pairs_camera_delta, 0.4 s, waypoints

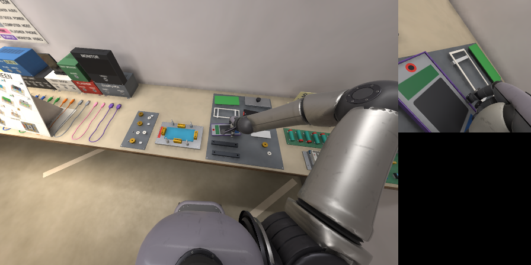R 169 -18 700, 1 53 85, 0 -85 53, 45, tips 12 -1 106, 14 78 107, 5 36 57, -8 34 51. Base. Head 2 58. Camera 598, 0 -53 -85

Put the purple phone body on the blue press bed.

position x=+0 y=-10 z=-14 rotation rx=+0.0 ry=-0.5 rz=+0.3 grip=-15 thumb thumb_x=+2 thumb_y=+35 thumb_z=-2 index index_x=+2 index_y=-33 index_z=-3 middle middle_x=+0 middle_y=+0 middle_z=-3 ring ring_x=+0 ring_y=+0 ring_z=-2
